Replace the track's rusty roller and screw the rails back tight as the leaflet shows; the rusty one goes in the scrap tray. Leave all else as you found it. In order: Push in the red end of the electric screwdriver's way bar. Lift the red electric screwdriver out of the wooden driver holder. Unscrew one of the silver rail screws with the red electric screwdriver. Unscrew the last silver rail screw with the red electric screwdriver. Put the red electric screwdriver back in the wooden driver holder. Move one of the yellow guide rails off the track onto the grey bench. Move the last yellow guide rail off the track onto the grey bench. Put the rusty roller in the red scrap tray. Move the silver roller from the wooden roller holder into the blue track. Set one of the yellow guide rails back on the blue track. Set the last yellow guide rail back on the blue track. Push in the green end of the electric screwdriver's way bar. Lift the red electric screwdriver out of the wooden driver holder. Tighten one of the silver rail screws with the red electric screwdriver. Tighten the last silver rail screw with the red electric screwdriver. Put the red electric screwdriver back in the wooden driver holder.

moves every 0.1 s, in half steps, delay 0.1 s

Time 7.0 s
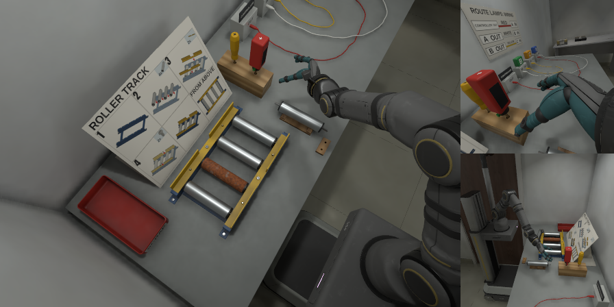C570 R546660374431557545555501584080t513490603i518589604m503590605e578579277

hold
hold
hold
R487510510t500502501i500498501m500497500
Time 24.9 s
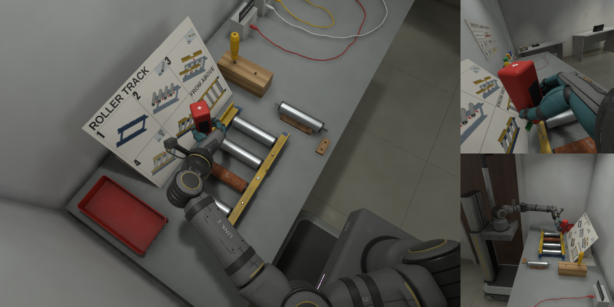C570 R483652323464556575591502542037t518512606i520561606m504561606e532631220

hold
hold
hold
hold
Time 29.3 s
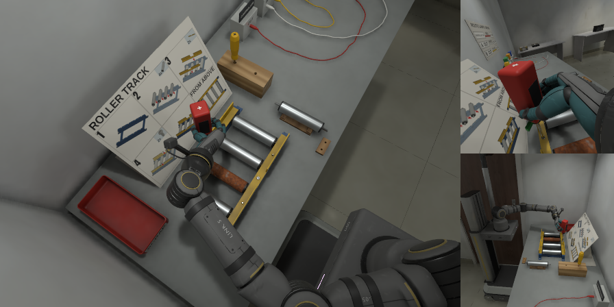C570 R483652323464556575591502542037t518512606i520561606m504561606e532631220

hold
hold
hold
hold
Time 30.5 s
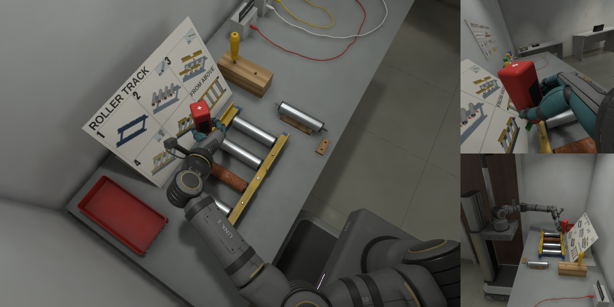C570 R483652323464556575591502542037t518512606i520561606m504561606e532631220

hold
hold
hold
hold
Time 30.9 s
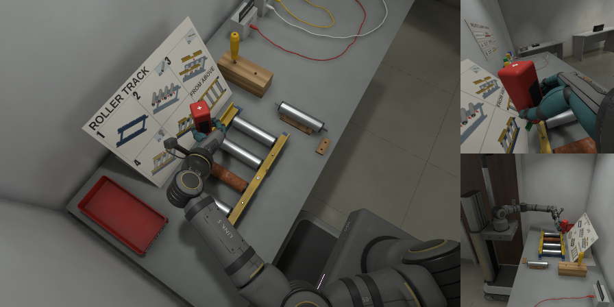C570 R483652323464556575591502542037t518512606i520561606m504561606e532631220

hold
hold
hold
hold
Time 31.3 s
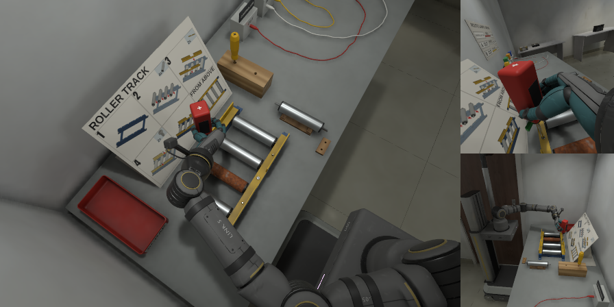C570 R483652323464556575591502542037t518512606i520561606m504561606e532631220

hold
hold
hold
hold
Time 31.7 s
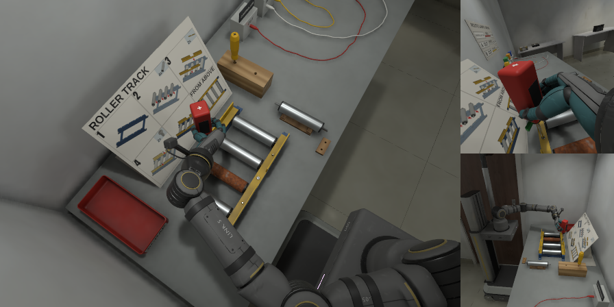C570 R483652323464556575591502542037t518512606i520561606m504561606e532631220

hold
hold
hold
hold
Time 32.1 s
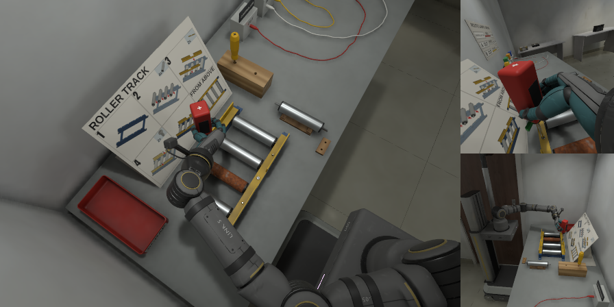C570 R483652323464556575591502542037t518512606i520561606m504561606e532631220

hold
hold
hold
hold
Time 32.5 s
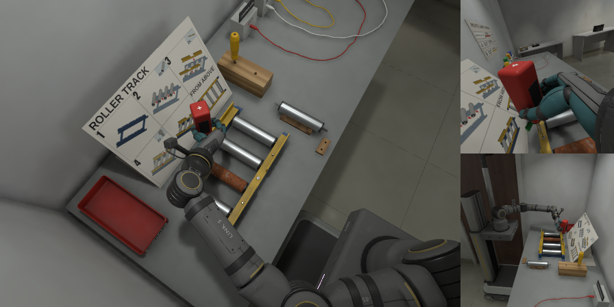C570 R483652323464556575591502542037t518512606i520561606m504561606e532631220

hold
hold
hold
hold
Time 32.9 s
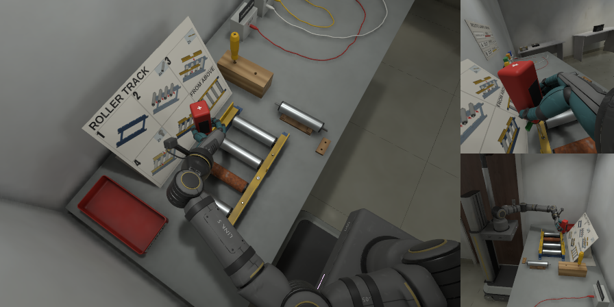C570 R483652323464556575591502542037t518512606i520561606m504561606e532631220

hold
hold
hold
hold
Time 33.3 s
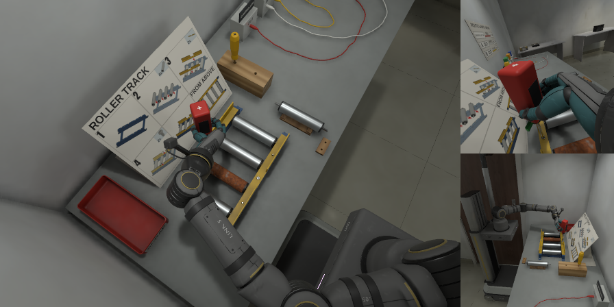C570 R483652323464556575591502542037t518512606i520561606m504561606e532631220

hold
hold
hold
hold
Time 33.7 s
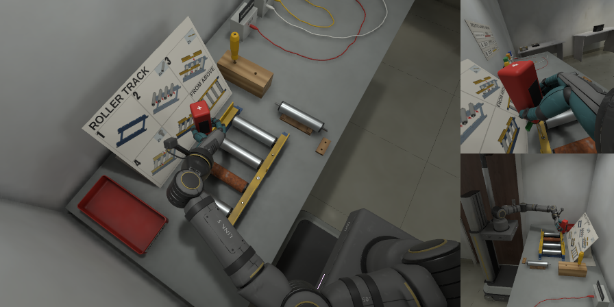C570 R483652323464556575591502542037t518512606i520561606m504561606e532631220

hold
R499508504
R499502504
R499498504
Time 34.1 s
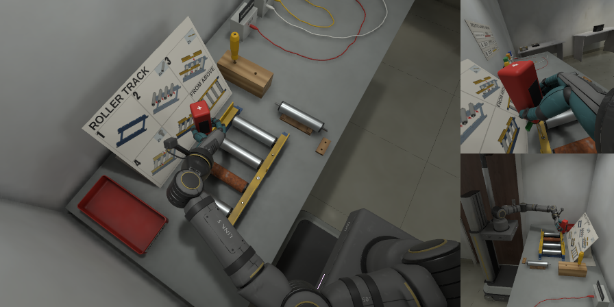C570 R483652323464556575591502542037t518512606i520561606m504561606e532631220

R499496502
R499496502
R500494500
hold
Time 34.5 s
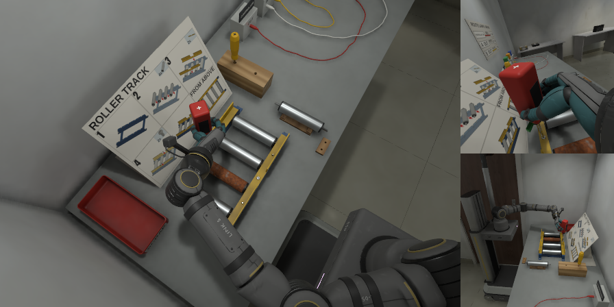C570 R483652323464557574591502542037t515512606i519561606m503561606e532630220

R502494501
R502494501
R502492501
hold
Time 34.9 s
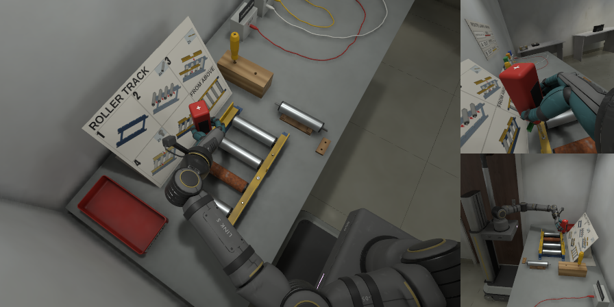C570 R483651323464557574591502542037t514512606i519561606m503561606e532630220

R501492503
R501492503
R502488501
R503474499
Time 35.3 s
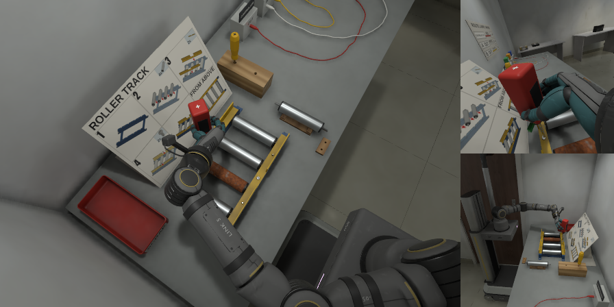C570 R483650323464557574591502542037t514512606i519561606m503561606e532629221

R510460495
R536458478
R565468459502502501500
R587482441e538502401
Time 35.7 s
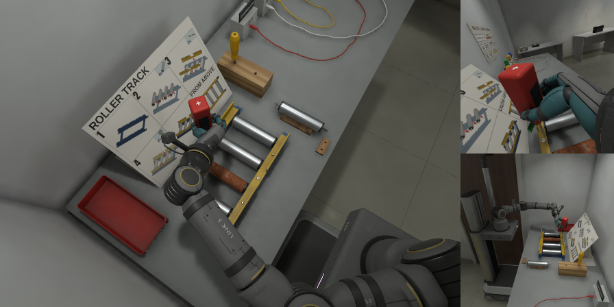C570 R485645322464557574591502542037t514512606i519561606m503561606e532627218

R601490434502502501500
R606494431502500501500
R606494431
R602494434502502501500
